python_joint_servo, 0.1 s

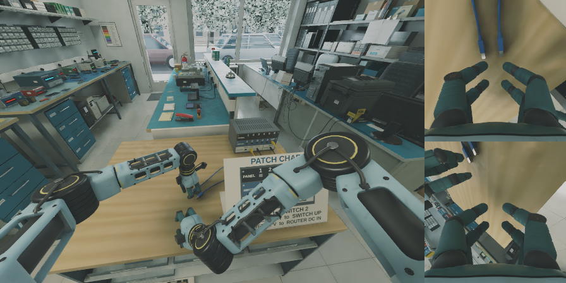R joints 99 4 -125 122 25 -58 -53, 369 107 940, 52 47 -71, -73 -19 -66, 23, tips 19 -19 131, 19 20 131, -19 19 131, -19 -19 131. L joints 72 26 -84 80 74 -85 93, 521 108 906, 0 1 -100, -77 -64 -1, 23, tips 18 20 131, 19 -20 131, -19 -19 131, -19 19 131. Torso joints 754. Base. Camera 141 3 1469, 80 2 -60, 2 -100 0
right.servo_j([1.727, 0.073, -2.174, 2.124, 0.439, -1.008, -0.927])
right.gripper.move(0.023)
right.move_thumb(0.019, -0.019, 0.131)
right.move_index(0.019, 0.020, 0.131)
right.move_middle(-0.019, 0.019, 0.131)
right.move_ring(-0.019, -0.019, 0.131)
left.servo_j([1.252, 0.460, -1.473, 1.394, 1.289, -1.479, 1.626])
left.gripper.move(0.023)
left.move_thumb(0.018, 0.020, 0.131)
left.move_index(0.019, -0.020, 0.131)
left.move_middle(-0.019, -0.019, 0.131)
left.move_ring(-0.019, 0.019, 0.131)
torso.move(0.754)
base.move(0.000, 0.000, 0.000)

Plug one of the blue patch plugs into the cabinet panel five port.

right.servo_j([1.678, 0.072, -2.230, 2.099, 0.265, -0.968, -0.923])
left.servo_j([1.235, 0.440, -1.491, 1.404, 1.279, -1.453, 1.774])
torso.move(0.755)
